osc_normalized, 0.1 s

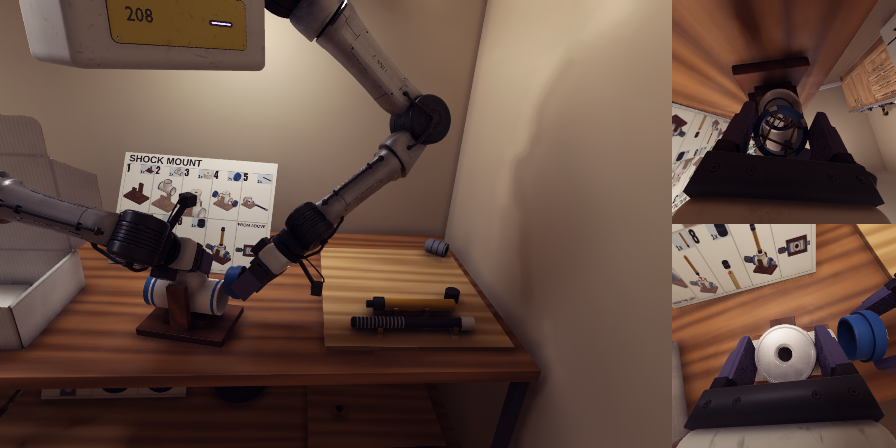R 3 11 147, -40 65 -64, 85 53 0, 70. L 103 81 105, -41 -56 -72, 50 -80 34, 66. Base. Camera 658 -336 539, -58 71 -39, 76 65 6

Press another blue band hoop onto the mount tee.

[0.000, 0.000, 0.000, 0.000, 0.000, 0.000, -0.27, 0.005, -0.020, -0.056, 0.002, 0.001, -0.006, -0.19, 0.000, 0.000, 0.000]
